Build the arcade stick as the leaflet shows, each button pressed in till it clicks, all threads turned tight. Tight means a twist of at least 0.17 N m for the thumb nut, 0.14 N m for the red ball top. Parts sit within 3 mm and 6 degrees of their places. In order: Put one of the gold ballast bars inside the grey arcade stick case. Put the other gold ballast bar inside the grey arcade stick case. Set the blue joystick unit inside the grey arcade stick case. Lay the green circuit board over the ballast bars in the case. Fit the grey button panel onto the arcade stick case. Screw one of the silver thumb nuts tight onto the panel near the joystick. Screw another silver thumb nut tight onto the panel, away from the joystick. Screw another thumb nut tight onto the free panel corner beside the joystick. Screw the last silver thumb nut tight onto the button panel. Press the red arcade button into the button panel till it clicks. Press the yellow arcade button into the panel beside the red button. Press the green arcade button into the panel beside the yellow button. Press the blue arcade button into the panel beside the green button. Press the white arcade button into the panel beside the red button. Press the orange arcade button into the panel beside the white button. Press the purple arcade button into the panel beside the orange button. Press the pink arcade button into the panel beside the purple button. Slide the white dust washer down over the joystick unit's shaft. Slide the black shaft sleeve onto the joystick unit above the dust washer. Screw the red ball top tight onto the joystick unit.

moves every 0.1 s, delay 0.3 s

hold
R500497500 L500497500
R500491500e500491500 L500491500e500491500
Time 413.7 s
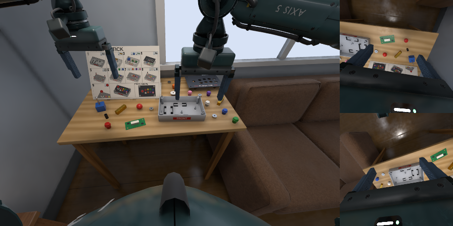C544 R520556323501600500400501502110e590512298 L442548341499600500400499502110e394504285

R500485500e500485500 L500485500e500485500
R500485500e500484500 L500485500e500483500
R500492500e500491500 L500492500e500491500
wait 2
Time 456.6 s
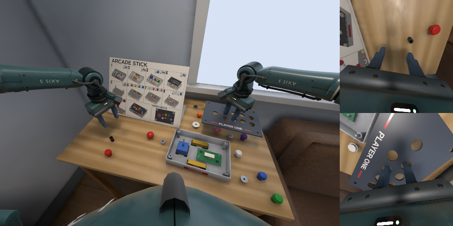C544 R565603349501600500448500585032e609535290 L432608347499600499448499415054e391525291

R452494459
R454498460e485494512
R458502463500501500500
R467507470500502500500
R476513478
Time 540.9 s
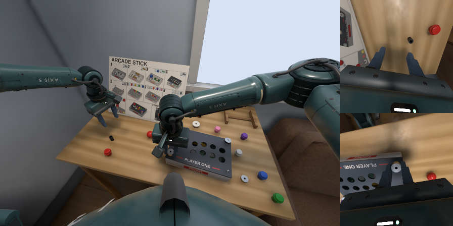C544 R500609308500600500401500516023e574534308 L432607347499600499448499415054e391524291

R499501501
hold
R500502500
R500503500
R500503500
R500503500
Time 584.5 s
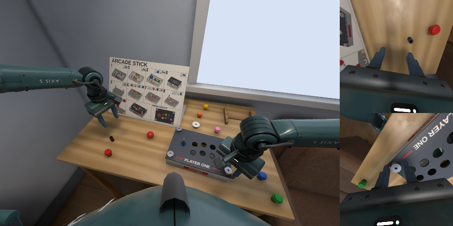C544 R549612293500600500435500576034e621540277 L432608347499600499448499415054e391525292

R501500500500440500500
R500500500500441500500
R500500500500449500484e497495502
R500500500500488500500
R500500500500531500500
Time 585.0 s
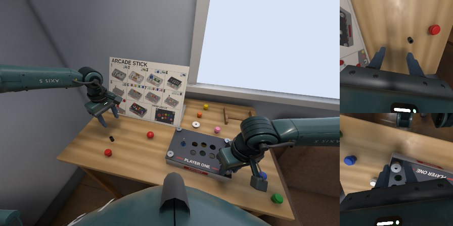C544 R549612293500600500405500468034e621538277 L432608347499600499448499415054e391525291

R499500500500555500500
R499500500499560500500e501504500
R499500500500560500493
R499500500500558500504
R499500500500544501500
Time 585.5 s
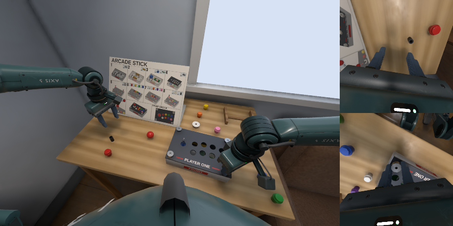C544 R549612293500600500409500458024e621537277 L432607347499600499448499415054e391524291

R498500500500530501500
R498500500500521501500
R498500500500519501500e500500500
R498500500500520500500
R498500500500522500500
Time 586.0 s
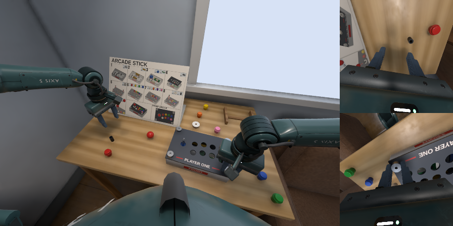C544 R549612293500600499414500551023e621540277 L432607347499600499448499415054e391525291

R498500500501535501500
R498500501501550501500e501504498
R499500501500558500500
R499500501500560500500
R499500501501559500500e501504499
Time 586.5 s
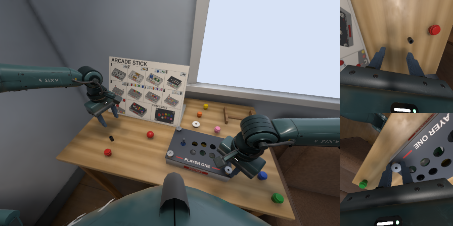C544 R549612293500600499443500582023e621540276 L432607347499600499448499415054e391524291

R499500501501557500500
R499500501501545500500
R499500502501530500500
R499500502501522500500
R499500502501520500500
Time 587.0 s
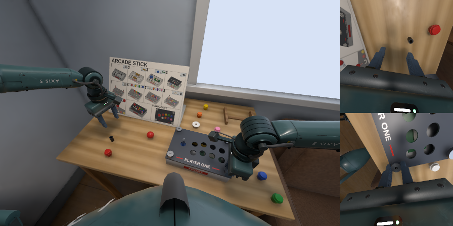C544 R549612293500600499542501591023e622543276 L432608347499600499448499415054e391525291

R499500502501520500500e501500500
R499500502501522500500
R500500502501535500500
R500500502501550500500e500504499
R500500501501558500500
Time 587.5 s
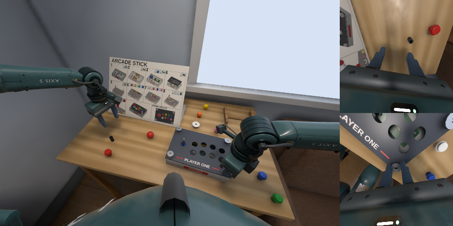C544 R549612293500600499577500564023e622544275 L432608347499600499448499415054e391525291

R500500501501560500500
R500500501500560500500e500503499
R501500501500560500500
R501500501500560499500
R501500501500556499500
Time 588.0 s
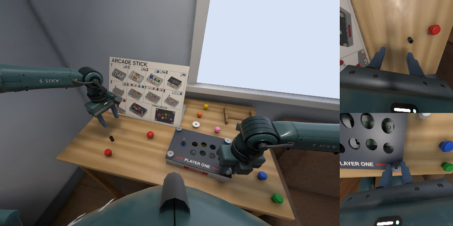C544 R549612293500600499599500486023e622546274 L432607347499600499448499415054e391524291

R501500501500536499500
R501500501500515499500
hold
hold
R501500501500476500512e499494502
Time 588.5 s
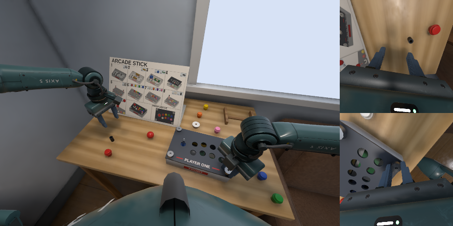C544 R549612293499600499547500412023e622549274 L432608347499600499448499415054e391525291

R501500501500453500500
R501500501500441500500
R500500500500441500500
R500500500500441500500e498494503
R499500500500440500500
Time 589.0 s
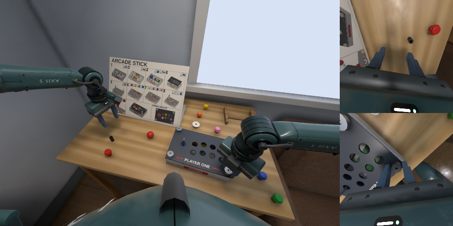C544 R549612293499600500563500422029e622547274 L432608347499600499448499415054e391525291

R499500500501439500500
R500500500500440500500
R500500500500441500500e499494502
R499500500500441500500
R499500500500441500500
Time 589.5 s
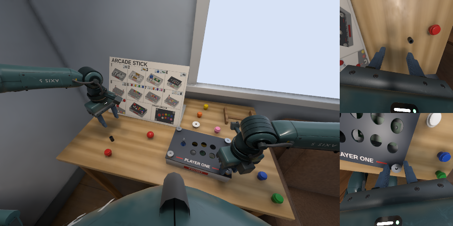C544 R549612293500600499599500516035e622545275 L432607347499600499448499415054e391524291

R500500500500440500500e501493501
R500500500500440500500
R499499500500440500500
R499500499500441500500
R500500499500440500500e500494501
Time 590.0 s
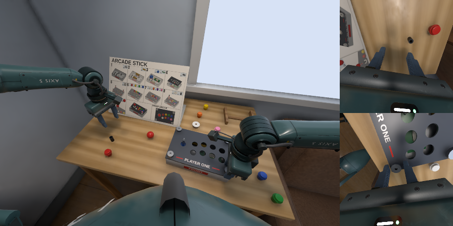C544 R549612293500600500524500597035e621542276 L432607347499600499448499415054e391524291

R501500500500440500500
R500500500500440500500
R500500500499441500500
R500500500500441500500e498493503
R500500500500441500500
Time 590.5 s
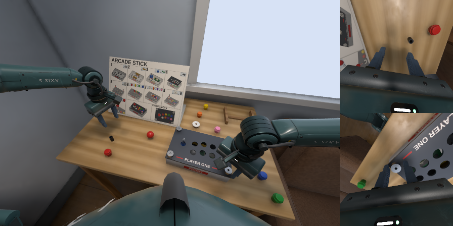C544 R549612293500600500426500568035e621539277 L432607347499600499448499415054e391524291

R500500500500440500500
R501500500500440500500
R501500500500448500484
R500500500500488500500e499497501
R499500500500531500500
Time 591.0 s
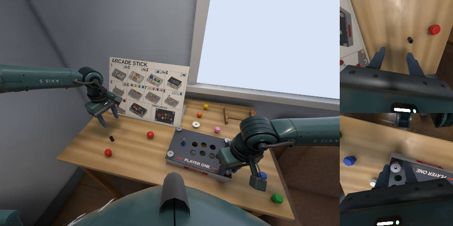C544 R549612293500600499405499469035e621537277 L432608347499600499448499415054e391525291

R499500500500554500500
R500500499500559500500
R499500499500560500500e500504500
R499500499500560500495
R498500499500560501500
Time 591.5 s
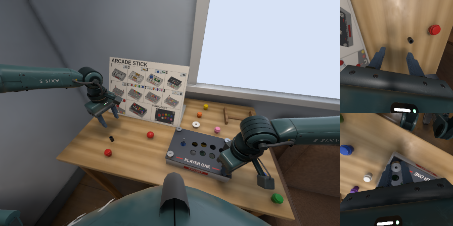C544 R549612293500600500405500468023e621537277 L432608347499600499448499415054e391525291

R498500499500561501500
R498500499500559501500e499502500
R498500500500559501500
R497500500500559501500
R497500500500560501500
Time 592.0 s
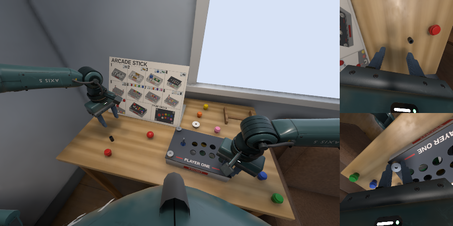C544 R550612293500600500426500568023e621540276 L432607347499600499448499415054e391524291

R497500501500560501500
R498500501501560501500e500503499
R498500502501560500500
R498500502501560500500
R498500502501560500500
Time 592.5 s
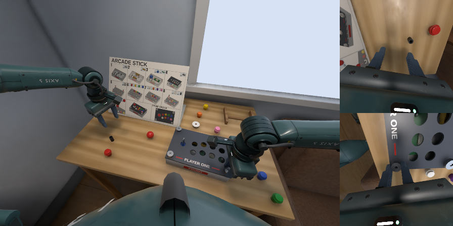C544 R550612293500600499522501598023e621542276 L432607347499600499448499415054e391524291

R499500503501561500500
R499500503501561500500e501503499
R500500503501560500500
R500500503501560500500
R501500502501560499500
